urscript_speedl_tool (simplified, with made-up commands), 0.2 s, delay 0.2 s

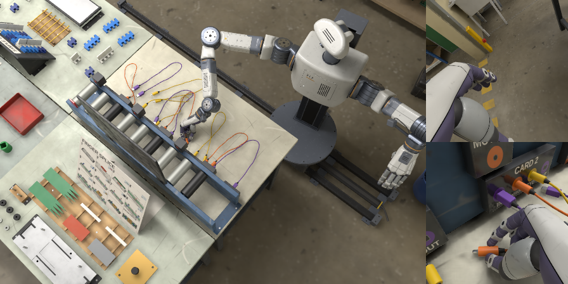R -191 1866 782, -10 79 -60, -99 0 16, 0, tips 16 36 124, 22 58 126, 7 44 64, -10 41 57, -21 41 52. L 604 1463 476, 0 100 0, 52 0 85, 96, tips 15 12 123, 21 -106 124, 4 -106 125, -13 -107 122, -28 -104 102. Base. Camera 1880, -3 93 38, 100 3 0

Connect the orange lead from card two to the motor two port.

right: speedl(in_tool([0.043, 0.011, -0.061, -0.08, -0.01, 0.11]), a=5)
right: rq_move(255)
right: set_thumb([0.004, -0.046, 0.021])
right: set_index([-0.009, 0.053, 0.029])
right: set_middle([0.000, 0.000, 0.000])
right: set_ring([0.002, 0.010, -0.003])
right: set_little([-0.002, 0.005, 0.002])
left: speedl(in_tool([0.000, 0.000, 0.000, 0.00, 0.00, 0.00]), a=5)
left: rq_move(0)
left: set_thumb([0.000, 0.000, 0.000])
left: set_index([0.000, 0.000, 0.000])
left: set_middle([0.000, 0.000, 0.000])
left: set_ring([0.000, 0.000, 0.000])
left: set_little([0.000, 0.000, 0.000])
set_base([0.000, 0.000, 0.00])
